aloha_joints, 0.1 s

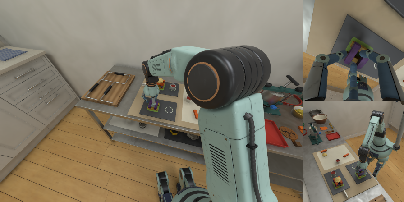R joints -15 23 87 -3 59 129, 500 137 69, -1 0 -100, -38 -93 0, 37, tips 0 -27 146, 23 13 147, -23 14 147. Torso joints 153. Base. Camera 60 199 581, 66 -9 -75, -14 -99 0
[-0.267, 0.404, 1.523, -0.057, 1.030, 2.252, 0.26, 0.000, -0.027, 0.146, 0.023, 0.013, 0.147, -0.023, 0.014, 0.147, 0.153, 0.000, 0.000, 0.000]

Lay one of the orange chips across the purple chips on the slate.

[-0.215, 0.334, 1.576, -0.046, 1.044, 2.173, 0.26, 0.000, -0.027, 0.146, 0.023, 0.013, 0.146, -0.023, 0.014, 0.146, 0.154, 0.000, 0.000, 0.000]
